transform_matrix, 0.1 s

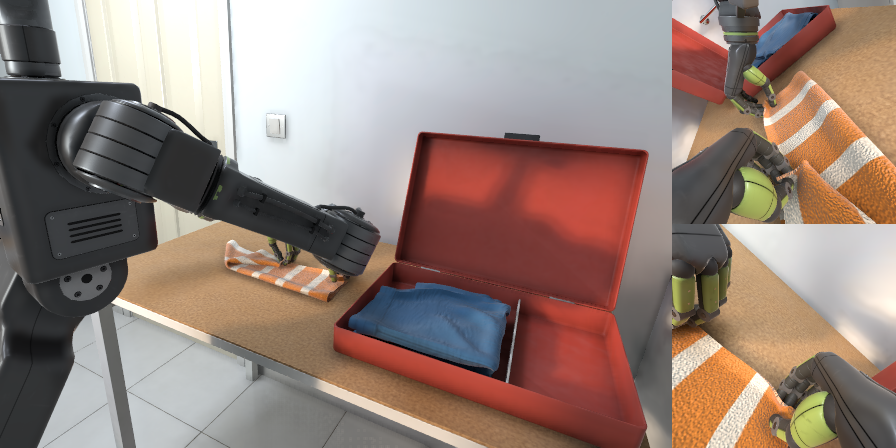R 599 -95 20, 1 1 -100, 96 28 2, 15, tips 15 32 124, 21 62 125, 4 62 125, -13 62 122, -28 64 109. L 567 81 22, 1 -5 -100, -21 98 -5, 0, tips 16 -46 119, 21 -59 124, 4 -61 124, -13 -60 122, -28 -62 109. Base. Camera -167 -682 501, 75 58 -33, 62 -78 4
right matrix: -0.279 0.960 0.014 0.599 0.960 0.279 0.010 -0.095 0.006 0.017 -1.000 0.020; gripper: 0.015; thumb: 0.015 0.032 0.124; index: 0.021 0.062 0.125; middle: 0.004 0.062 0.125; ring: -0.013 0.062 0.122; little: -0.028 0.064 0.109
left matrix: -0.977 -0.212 0.011 0.567 -0.212 0.976 -0.048 0.081 0.000 -0.049 -0.999 0.022; gripper: 0.000; thumb: 0.016 -0.046 0.119; index: 0.021 -0.059 0.124; middle: 0.004 -0.061 0.124; ring: -0.013 -0.060 0.122; little: -0.028 -0.062 0.109
base: 0.000 0.000 0.000

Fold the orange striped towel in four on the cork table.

right matrix: -0.279 0.960 0.015 0.597 0.960 0.279 0.010 -0.097 0.006 0.017 -1.000 0.020; gripper: 0.009; thumb: 0.015 0.034 0.125; index: 0.021 0.057 0.125; middle: 0.004 0.057 0.125; ring: -0.013 0.057 0.122; little: -0.028 0.060 0.109
left matrix: -0.977 -0.212 0.010 0.566 -0.213 0.976 -0.046 0.085 0.000 -0.048 -0.999 0.022; thumb: 0.018 -0.060 0.112; index: 0.020 -0.046 0.119; middle: 0.004 -0.056 0.122; ring: -0.013 -0.057 0.122; little: -0.027 -0.059 0.109
